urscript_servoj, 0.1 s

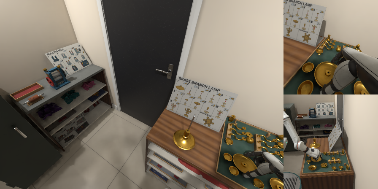R joints 39 32 118 71 43 -111, 560 -178 815, 3 37 -93, 100 -5 1, 79, tips 21 -1 179, 21 133 180, 9 64 89, -14 60 80, -31 60 72. Torso joints 517. Base. Camera 13 200 1591, 63 40 -66, 53 -85 0
servoj([0.6723, 0.5595, 2.0656, 1.2373, 0.7481, -1.9456])
rq_move(108)
set_thumb([0.021, -0.001, 0.179])
set_index([0.021, 0.133, 0.180])
set_middle([0.009, 0.064, 0.089])
set_ring([-0.014, 0.060, 0.080])
set_little([-0.031, 0.060, 0.072])
set_torso([0.517])
set_base([0.000, 0.000, 0.0000])

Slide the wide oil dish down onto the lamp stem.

servoj([0.6710, 0.5380, 2.0680, 1.2102, 0.7510, -1.9137])
rq_move(134)
set_thumb([0.022, 0.009, 0.180])
set_index([0.021, 0.125, 0.182])
set_ring([-0.014, 0.060, 0.079])
set_base([0.000, 0.000, -0.0003])
